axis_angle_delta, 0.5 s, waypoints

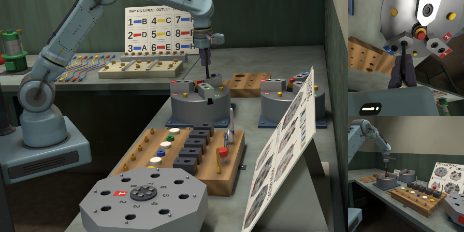R 627 -129 186, 1 1 -100, -99 -11 -1, 7. Base. Camera -163 -1643 622, 37 86 -35, 90 -42 -9

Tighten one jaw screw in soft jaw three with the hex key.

position: 0.0 -0.1 0.0; rotation: 0.48 0.24 -0.84 0.6; gripper: 0.0
base: 0.0 0.0 0.0
